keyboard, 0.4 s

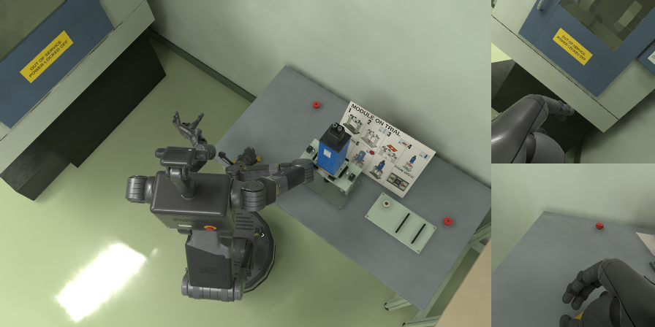R -210 1956 839, -20 87 45, 78 -13 61, 13, tips 15 33 124, 24 61 125, 7 61 125, -10 40 66, -21 39 59. L -443 1748 955, 8 24 97, 100 1 -8, 96, tips 15 12 123, 23 -106 124, 6 -107 125, -10 -40 66, -22 -39 59. Base. Camera 2026, -10 92 37, 99 10 0

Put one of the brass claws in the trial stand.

R> d1 s1 L> d1 s1
